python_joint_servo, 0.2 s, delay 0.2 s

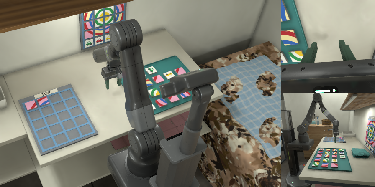R joints 1 38 96 1 46 0, 510 -68 80, 0 1 -100, 1 100 1, 53. Torso joints 419. Base. Camera -678 526 1473, 57 -37 -74, -47 -88 7
arm.servo_j([0.010, 0.660, 1.673, 0.009, 0.806, -0.005])
arm.gripper.move(0.053)
torso.move(0.419)
base.move(0.000, 0.000, 0.000)

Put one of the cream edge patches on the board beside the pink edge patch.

arm.servo_j([0.230, 0.656, 1.682, 0.000, 0.802, -0.218])
